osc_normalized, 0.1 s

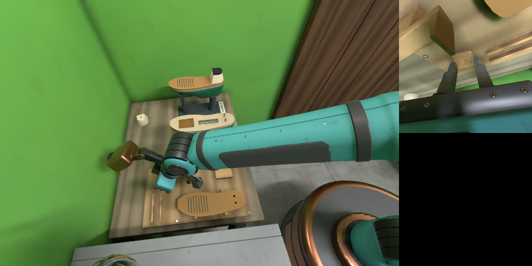R 836 -197 16, 46 -10 -88, 22 98 0, 33. Camera 682 50 593, 3 -60 -80, -100 3 -6

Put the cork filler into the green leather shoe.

[-0.002, 0.000, 0.055, 0.000, 0.000, 0.000, 0.45]
